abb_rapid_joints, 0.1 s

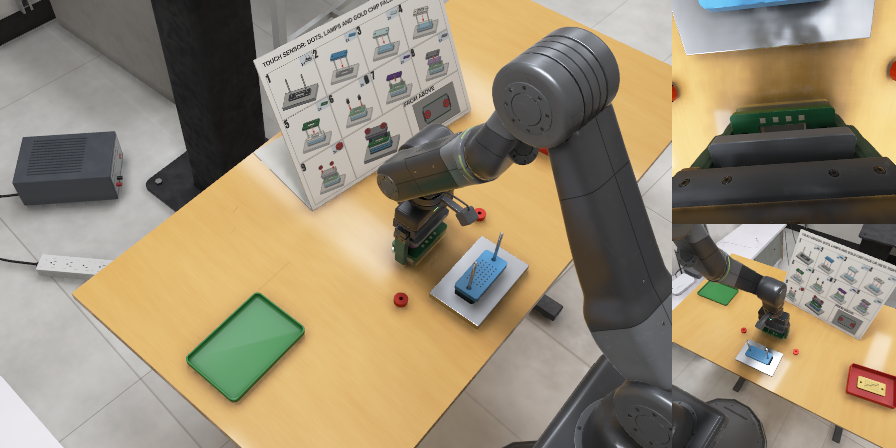R joints 6 48 92 0 40 -6, 531 -113 797, 0 0 -100, -1 100 0, 98. Torso joints 421. Base. Camera 133 565 1863, 40 -45 -80, -75 -66 0
MoveAbsJ [5.6,47.7,92.0,-0.4,40.3,-6.2], vmax, fine, tool0;
g_MoveTo 97.9;
Set_torso [421.4];
Set_base [0.0,0.0,0.0];

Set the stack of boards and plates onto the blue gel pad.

MoveAbsJ [5.7,44.8,91.9,-0.3,43.4,-6.3], vmax, fine, tool0;
g_MoveTo 88.9;
Set_base [-0.1,0.1,0.0];
